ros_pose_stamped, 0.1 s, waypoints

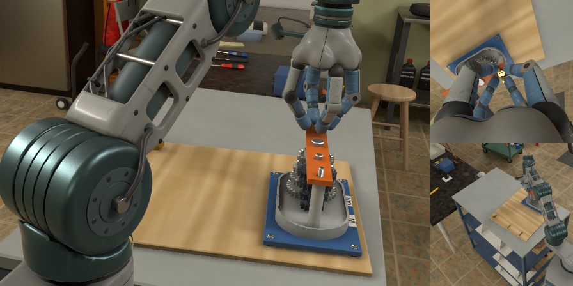R 618 -305 140, 0 1 -100, 25 -97 -1, 22, tips 0 -20 158, 19 0 157, 0 20 158, -19 0 157. Base. Camera -221 -210 436, 92 8 -39, 11 -99 5
pose: {position: {x: 0.6178, y: -0.3053, z: 0.1401}, orientation: {x: -0.992, y: -0.126, z: 0.000, w: 0.003}}
gripper: {position: 0.0215}
thumb: {thumb_x: 0.0000, thumb_y: -0.0203, thumb_z: 0.1581}
index: {index_x: 0.0194, index_y: 0.0000, index_z: 0.1572}
middle: {middle_x: 0.0000, middle_y: 0.0202, middle_z: 0.1580}
ring: {ring_x: -0.0192, ring_y: 0.0000, ring_z: 0.1570}
base: {forward: 0.0000, left: 0.0000, turn_left: 0.000}

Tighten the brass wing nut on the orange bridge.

pose: {position: {x: 0.6178, y: -0.3053, z: 0.1402}, orientation: {x: -0.999, y: -0.048, z: 0.001, w: 0.003}}
gripper: {position: 0.0064}
thumb: {thumb_x: 0.0000, thumb_y: -0.0172, thumb_z: 0.1561}
index: {index_x: 0.0198, index_y: 0.0000, index_z: 0.1573}
middle: {middle_x: 0.0000, middle_y: 0.0174, middle_z: 0.1560}
ring: {ring_x: -0.0195, ring_y: 0.0000, ring_z: 0.1571}
